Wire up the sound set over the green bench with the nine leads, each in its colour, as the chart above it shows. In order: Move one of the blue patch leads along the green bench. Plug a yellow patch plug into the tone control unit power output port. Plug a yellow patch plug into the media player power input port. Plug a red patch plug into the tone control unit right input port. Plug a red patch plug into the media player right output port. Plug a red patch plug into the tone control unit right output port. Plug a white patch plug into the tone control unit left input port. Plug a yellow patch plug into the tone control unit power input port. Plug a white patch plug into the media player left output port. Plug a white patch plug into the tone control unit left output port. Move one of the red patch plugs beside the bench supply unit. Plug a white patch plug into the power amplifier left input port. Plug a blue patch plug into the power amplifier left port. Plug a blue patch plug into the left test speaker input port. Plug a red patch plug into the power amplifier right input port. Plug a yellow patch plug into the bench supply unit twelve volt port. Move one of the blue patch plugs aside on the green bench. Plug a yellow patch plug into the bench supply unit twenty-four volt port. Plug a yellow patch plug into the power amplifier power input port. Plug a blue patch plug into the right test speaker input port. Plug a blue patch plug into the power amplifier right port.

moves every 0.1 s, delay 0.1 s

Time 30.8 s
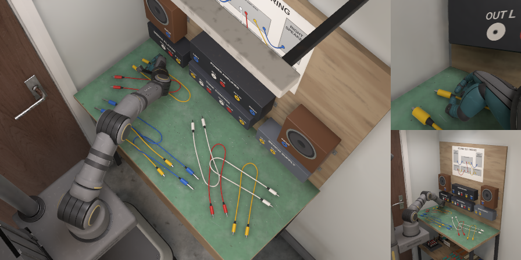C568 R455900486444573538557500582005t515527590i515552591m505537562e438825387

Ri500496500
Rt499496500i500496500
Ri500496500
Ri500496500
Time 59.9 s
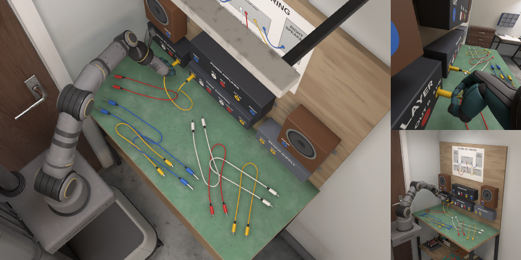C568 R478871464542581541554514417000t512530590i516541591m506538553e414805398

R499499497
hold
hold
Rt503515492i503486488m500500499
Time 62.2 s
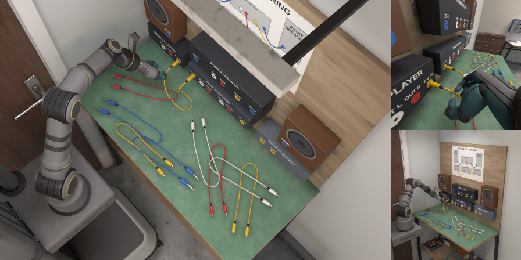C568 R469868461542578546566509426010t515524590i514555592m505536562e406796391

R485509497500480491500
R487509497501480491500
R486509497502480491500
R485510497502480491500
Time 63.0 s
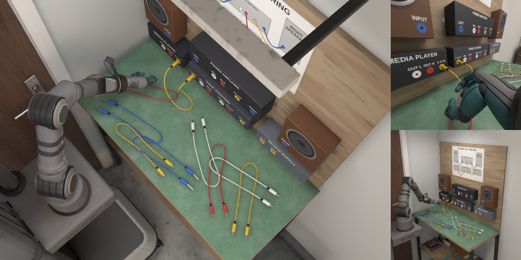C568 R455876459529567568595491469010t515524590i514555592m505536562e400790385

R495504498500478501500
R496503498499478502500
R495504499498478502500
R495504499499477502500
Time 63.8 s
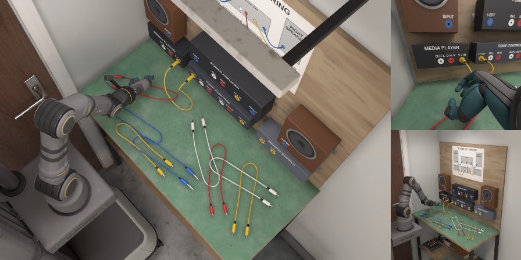C568 R450879459489569572597493522010t515524590i514555592m505536562e406788378

R494504500499478501500
R494504500499477501500
R494505499498477501500
R493504500498477501500
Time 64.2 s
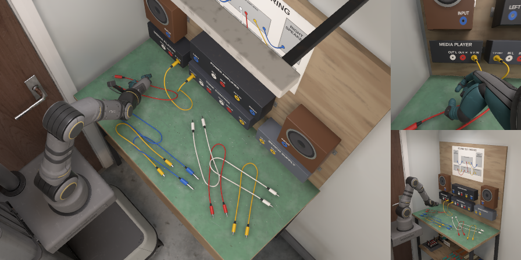C568 R447881458469570565588495547010t515524590i514555592m505536562e412788376

R493504500498477501500
R493505500499477501500
R493505500499477500500
R493505500498477500500
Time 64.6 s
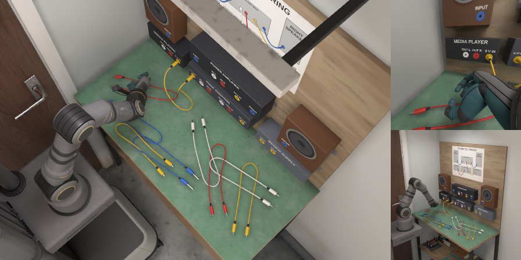C568 R444882458453571552572496570010t515524590i514555592m505536562e418791375

R492505501498477500500
R493505501498478500500
R494505501498478500500
R495504501498478499500
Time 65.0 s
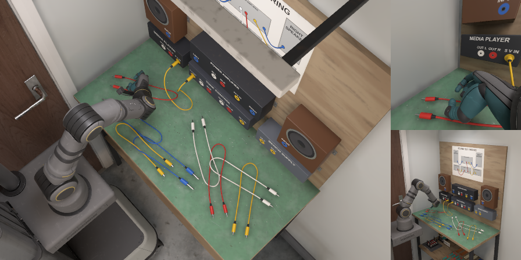C568 R440884458441572536550498587010t515524590i514555592m505536562e423794377

R495504501498478499500
R495505501498479499500
R491512500499485500500
R488518500
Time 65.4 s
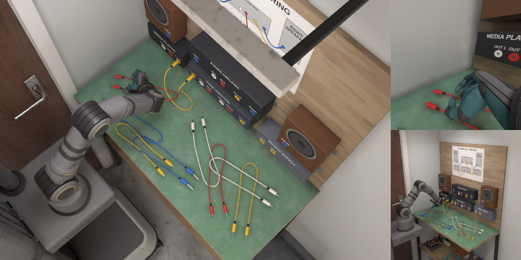C568 R438886458434573518526500597010t515524590i514555592m505536562e427798381

R488519501
R491516501
R495511501500500500500
R497507500
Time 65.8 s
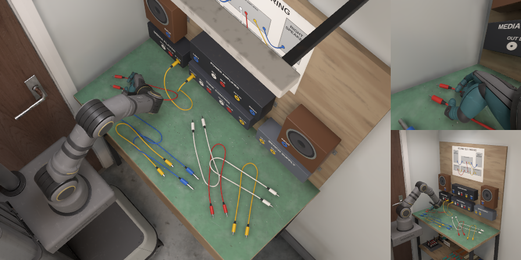C568 R434892458433573515522500598010t515524590i514555592m505536562e429802384

hold
R500501500
hold
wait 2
R494505501
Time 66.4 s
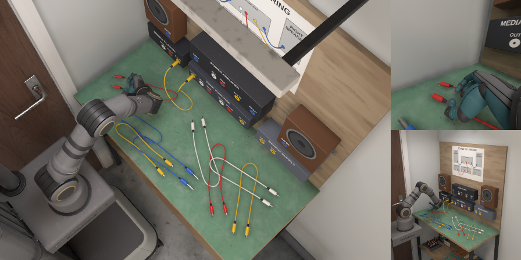C568 R434894458433573515522500598010t515524590i514555592m505536562e430803385

R488510502
R487513503
R490512502
R495511501
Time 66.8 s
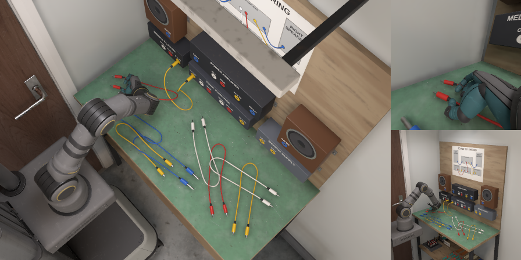C568 R430897459433573515522500598010t515524590i514555592m505536562e430804386

R497509500
R499506500
hold
hold
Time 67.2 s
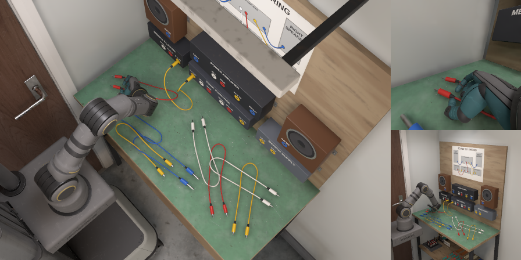C568 R429900459433573515522500598010t515524590i515555591m505536562e431805387

Rt500502500i500498500
Rt500504500i501495500
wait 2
Rt499503500i500496500
Ri500496501
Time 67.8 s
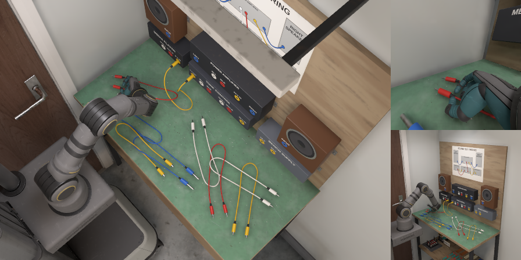C568 R429900459433573515522500598005t515526590i516551591m505536563e431805387

Rt499497501i500496501
Ri500496500
R500502499i500495500
hold
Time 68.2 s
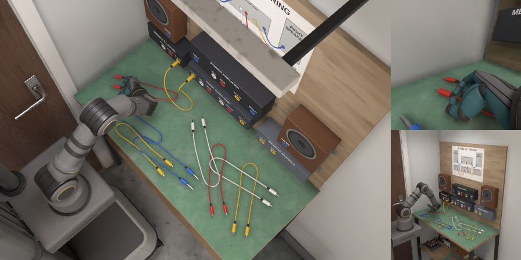C568 R429900459433573515522500598003t515526590i516547592m505536563e431805387

Ri500496499
Ri500498500
Rt500506498i501495497m500500499
Rt500512495i502489493m500500497
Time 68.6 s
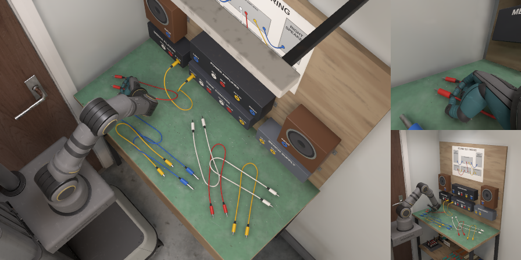C568 R429900459433573515522500598001t515526590i516543591m505536563e431805387

R500501499t501518491i503485488
R501497500t501518491m500500497
R502492499t501518490i503484487m500500497
R504485499i504483487
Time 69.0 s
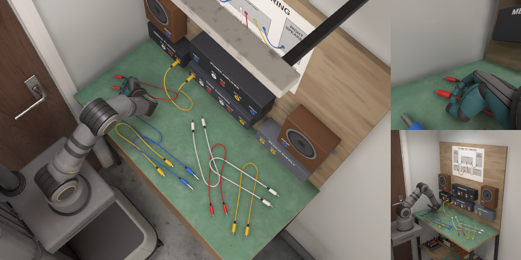C568 R429900459433573515522500598000t515528590i516542591m505536560e431805387

R506480498t501514492i503486489m500500497
R507478498t500510495i502489493
R507479497t500509496i502490494m500500497
R505485498
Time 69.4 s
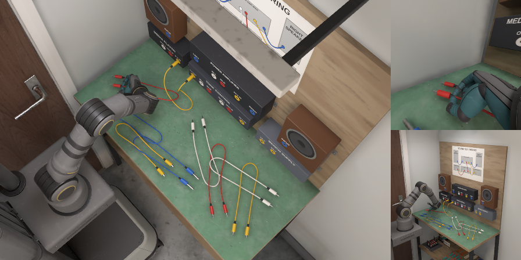C568 R431894459433573515522500598000t515528590i516542592m505536556e429802385

Ri502490493m500500498
hold
hold
R503499498500503500500t501510495m500501499
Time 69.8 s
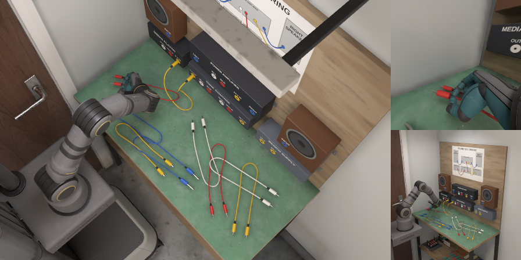C568 R432890458433573515522500598000t515528591i516542592m505536554e427800384

R505498496500506500500
R507497494499511500500
R508497493499515500500
R510496491499518500500
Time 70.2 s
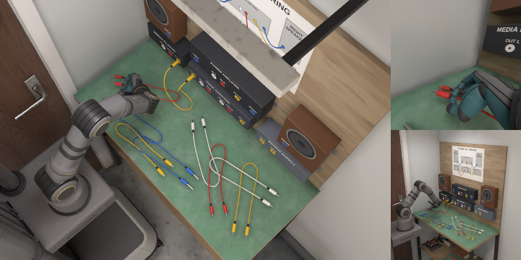C568 R433890457434573519528500596000t515528591i516542592m505537553e427799382

R512496490499521500500
R512496489498522500500
R512496489498523500500
R512496489498523501500
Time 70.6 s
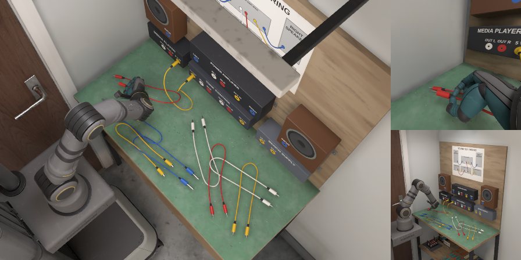C568 R437889455441573533550502586000t515528591i516542592m505537553e423794378

R513496489498523501500
R513496489498523501500
R512496489499523501500
R513495489499523501500
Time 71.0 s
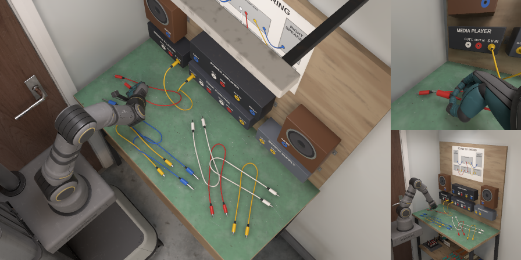C568 R442887452451574547572504569000t515528591i516542592m505537553e418790374

R514495489499523501500
R515495488498523501500
R514495488499523501500
R515495488499523501500
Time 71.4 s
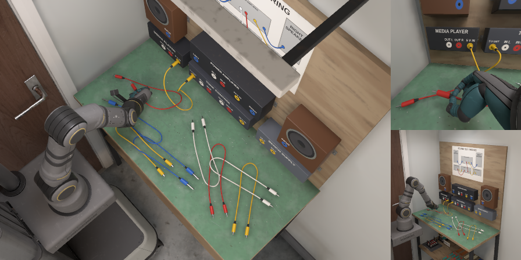C568 R447886448465574558589506546000t515528591i516542592m505537553e413787372

R516494488499523501500t501512494i502489491
R518494487499523501500t501514493i503487490
R519493486499523501500t501512494i502489491
R519494486499524501500t502514493i503487490
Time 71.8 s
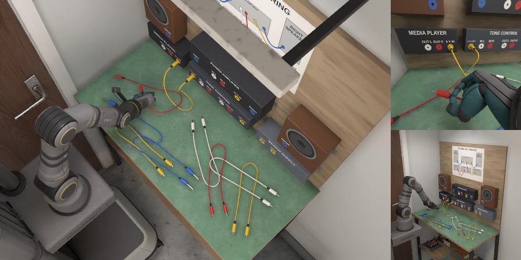C568 R452884445479574564597507523000t515528591i516542592m505537553e407785371

R519493487499524502500t501512494i502489491
R519494486499524502500t502514493i503487490
R520494486500523502500t502516492i504486489
R521494485500523501500t502515492i503486489
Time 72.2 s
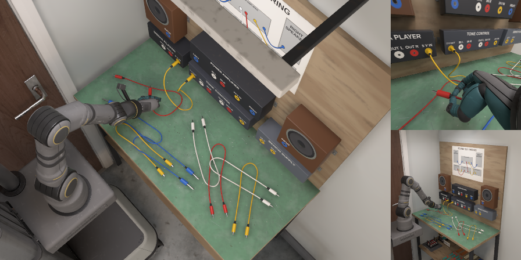C568 R459882440497575566599509494000t515528591i516542592m505537553e403785371

R522493485500523501500t501510495i502490493m500501499
R523493485499524501500t501511495i502489492
R523493486499524502500
R522493487500524502500t501510495i502490493
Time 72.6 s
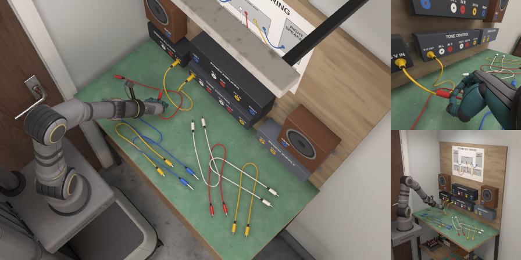C568 R468879434516575564593511464000t515528591i516542592m505538552e401785372

R522493488500523502500
R529491487500522501500
R537488487500521501500
R544486488500518501500
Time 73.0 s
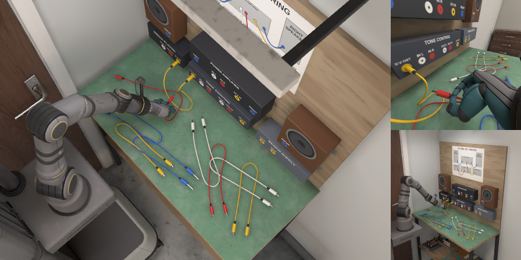C568 R477876430532576557579513440000t515528591i516542592m505538552e402786375

R545485492501515501500
R540487497501512501500t501512494i502489491
R532491502501508500500t502514493i503487490
R523496505500505500500t502516491i503486488
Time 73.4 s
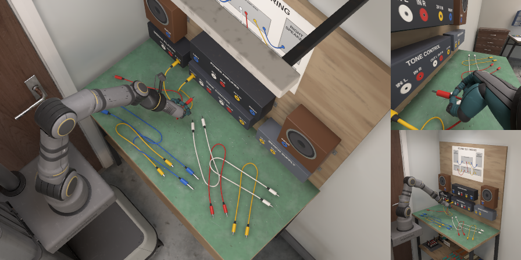C568 R490872427540576551566514427000t515528591i516542592m505538552e407788379

R517499508t502517490i503484487
R511500507t502516491i504485488
R506500505t501512494i502489491
R503500502t501510495i502490493
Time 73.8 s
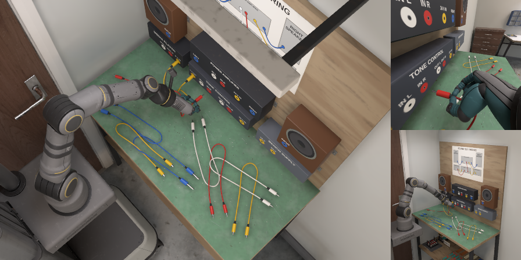C568 R499871429543576548562514423000t515528591i516542592m505538552e410791382

hold
hold
hold
R503500501501500499500
R505500503502501498500
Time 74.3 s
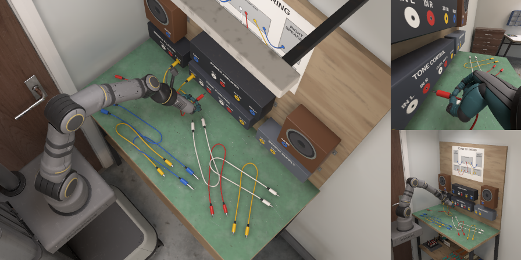C568 R500871429543576549562514423000t515528591i516542592m505538552e411791383

R506500504502501497500
R505500504502501497500
R505500503501501498500
R505500503
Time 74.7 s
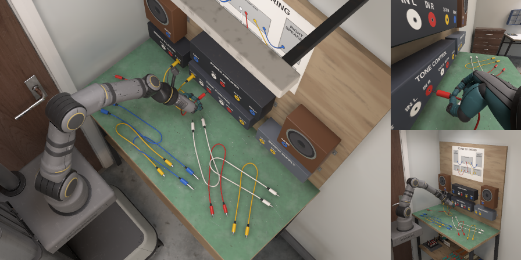C568 R501871431546574550561514422000t515528591i516542592m505538552e411792384

R505500503
R505500503
R505500503e500503505
R505499504
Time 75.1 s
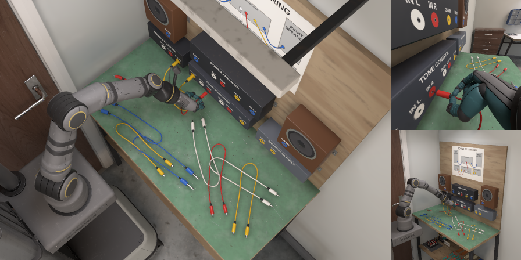C568 R503871432547573550561514422000t515528591i516542592m505538552e412793386

R505500506t501511495i502489492
R506500507t502513494i503488491
R506501507t502515492i503486489
R506500507t503516491i504485488
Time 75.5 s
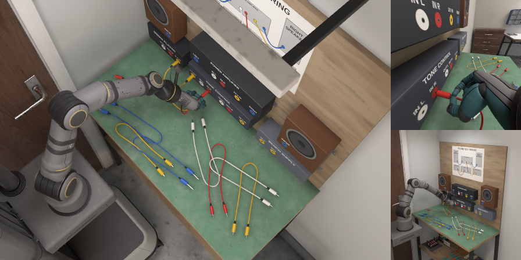C568 R504871433547573550561514422000t514528591i516542592m505538552e412794387

R507501508t503518490i504483486
R508502509t504519488i504482484
hold
hold
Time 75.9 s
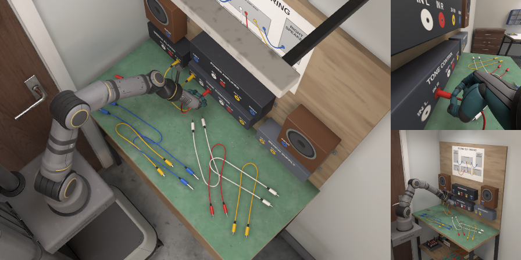C568 R505871434547573550561514422000t513529591i516542592m505538552e413796388

R504500503t504519489
R502500501
R501500499
R499500498
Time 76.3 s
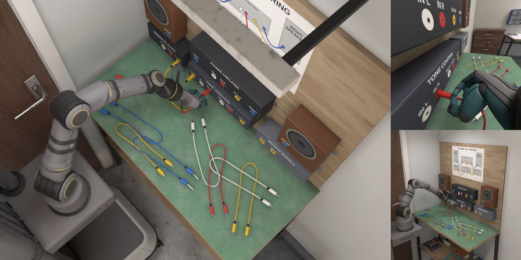C568 R505871434547573550561514422000t513529590i516542592m505538552e413795388

R499500498
hold
Rt503516491i503485488
Rt502512494i502489492
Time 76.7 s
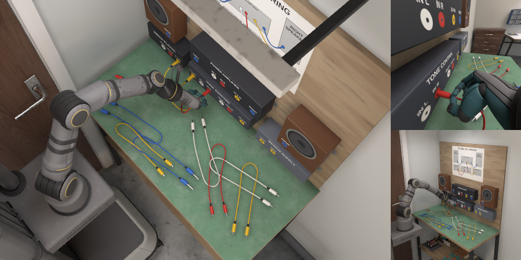C568 R505871434547573550561514422000t514529591i516542592m505538552e413795388

Rt502510495i502490493
hold
Rt501507496i501495495m500499502
Rt501501498i500505498m500499503
Rt501496500i499512500m500497507
Rt500495500i498513500m500499508
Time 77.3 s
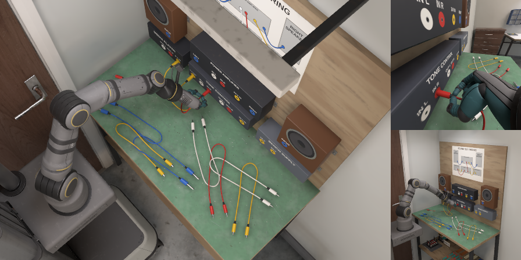C568 R505871434547573550561514422000t514529590i516543591m505538554e413795388

Rt500495501m500499506
Rt500498500i499504500m500501504
hold
R500498499
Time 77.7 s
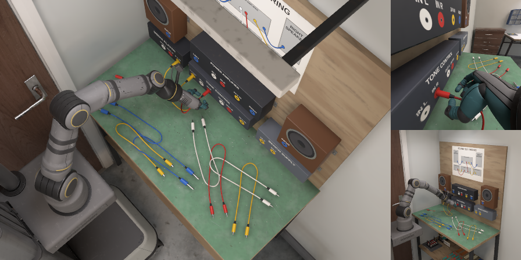C568 R505871434547573550561514422010t515524591i514555591m505536561e413795387

R497491496
R492484493500499500500
R480487491500495500500
R468496491500491500500
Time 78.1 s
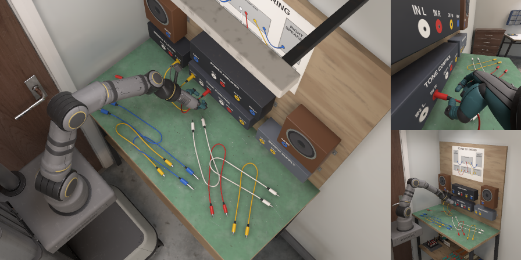C568 R503867433547573550562514423010t515524590i514555592m505537562e412793385

R456509492499486500500
R448518494499482499500
R447522499499479499500
R451521505499478499500
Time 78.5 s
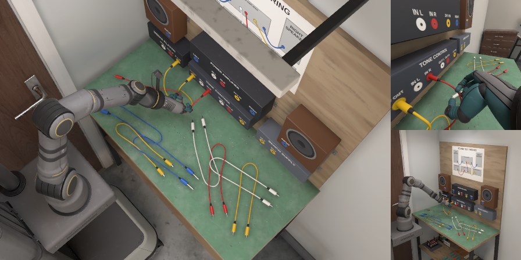C568 R487870430538573557575512434010t515524590i514555592m505537562e405787378

R462517509499477500500
R471512512499477500500
R478509514500477499500
R480507516500477499500
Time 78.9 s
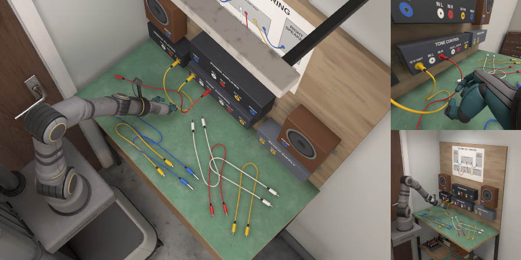C568 R473876434522573565590511457010t515524590i514555592m505537562e401785373

R481507517500476499500
R482506519499476499500
R483505519500476499500
R484504519500477499500
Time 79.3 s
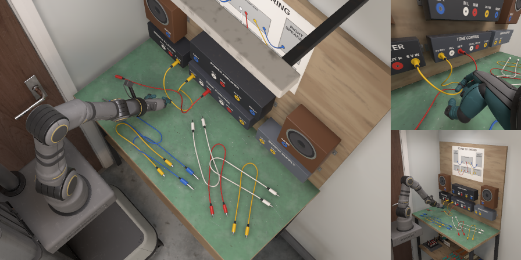C568 R466879440504573568598509484010t515524590i514555592m505537562e402785372

R484504518501477499500
R485504518500477499500
R485504518501476499500
R484505519501476499500
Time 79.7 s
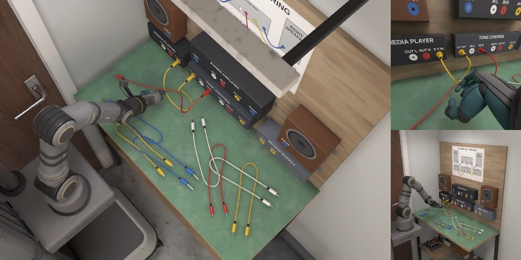C568 R459880446486573567599508512010t515524590i514555592m505537562e407786372

R484505519501476499500
R484505518501477499500
R486504517501477499500
R487504516501477499500
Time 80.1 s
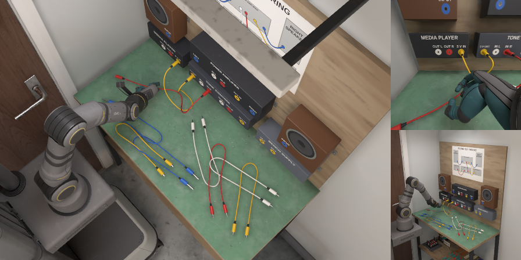C568 R453882453469573561592506539010t515524590i514555592m505537562e413788372

R488504515501476499500e519509504
R488504515501476499500
R488503514501476499500
R489503514501477499500
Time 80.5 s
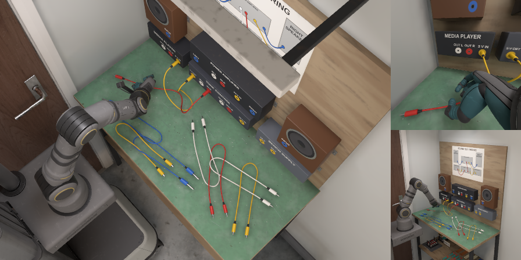C568 R448884458454573551577504564010t515524590i514555592m505537562e420791373

R489503514501477499500
R489503514502477499500
R489504514502477499500
R489504513502477499500
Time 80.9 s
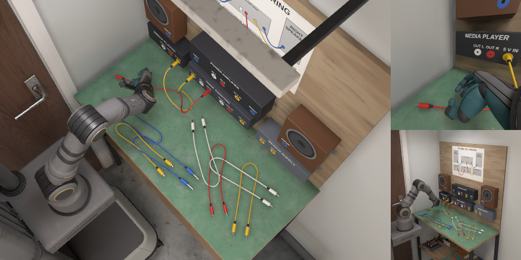C568 R443885463443573537556502583010t515524590i514555592m505537562e426795377

R490504512501478499500
R491505510501479499500
R490510509501484500500
R488516508501490500500
